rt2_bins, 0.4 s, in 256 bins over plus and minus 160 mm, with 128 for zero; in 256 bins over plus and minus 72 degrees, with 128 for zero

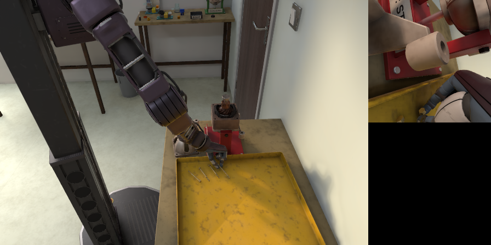R 391 -234 18, 7 -42 -91, 98 17 0, 0, tips 13 31 104, 14 47 106, 5 38 52, -8 36 47, -18 35 42. Base. Camera 53 -822 767, 26 74 -62, 93 -36 -4

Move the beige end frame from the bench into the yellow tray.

0 128 128 128 128 128 128 229 128 125 128 128 132 127 128 127 131 128 126 132 128 126 133 128 128 128
